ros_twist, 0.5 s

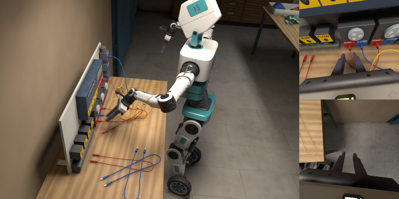R 415 -439 191, 25 3 -97, 10 -100 0, 32. L 479 470 101, 60 24 -76, 37 -93 0, 32. Base. Camera -196 1679 1274, 25 -76 -59, -93 -35 6

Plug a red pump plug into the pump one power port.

right_twist: {linear: {x: 0.000, y: 0.000, z: 0.000}, angular: {x: 0.00, y: 0.00, z: 0.00}}
right_gripper: {position: 0.032}
left_twist: {linear: {x: -0.008, y: 0.030, z: -0.051}, angular: {x: -0.01, y: 0.01, z: 1.04}}
left_gripper: {position: 0.032}
cmd_vel: {linear: {x: 0.000, y: 0.000}, angular: {z: 0.000}}
